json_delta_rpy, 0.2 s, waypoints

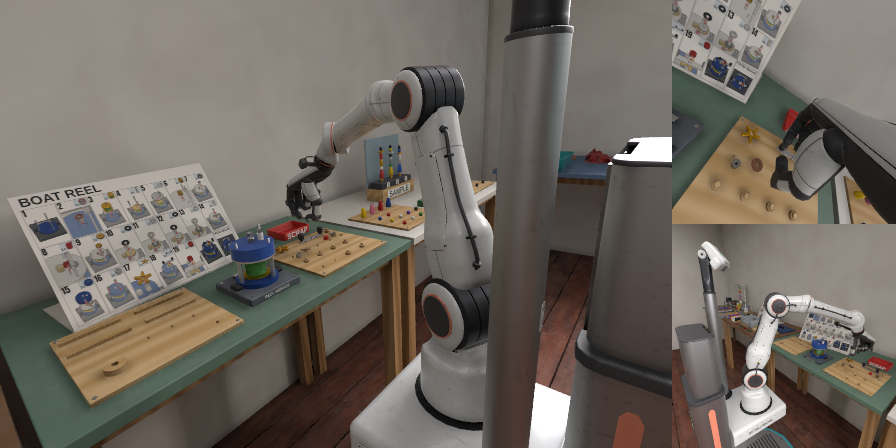R 669 -199 98, 4 2 -100, 100 -4 4, 11, tips 24 44 154, 25 90 157, 9 61 105, -14 57 94, -30 55 84. Base. Camera -160 533 426, 66 -69 -30, -74 -67 -8

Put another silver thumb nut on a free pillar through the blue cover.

{"arm": {"position": {"x": 8.2, "y": -89.6, "z": -36.2}, "rotation": {"roll": -1.1, "pitch": 0.1, "yaw": -26.2}, "grip": 0.09, "thumb": {"thumb_x": 0.1, "thumb_y": 0.0, "thumb_z": 0.0}, "index": {"index_x": 1.1, "index_y": -0.1, "index_z": -0.5}, "middle": {"middle_x": 0.1, "middle_y": 0.4, "middle_z": 0.1}, "little": {"little_x": 0.8, "little_y": 0.2, "little_z": -0.7}}, "base": {"forward": 0.7, "left": -0.2, "turn_left": -0.1}}
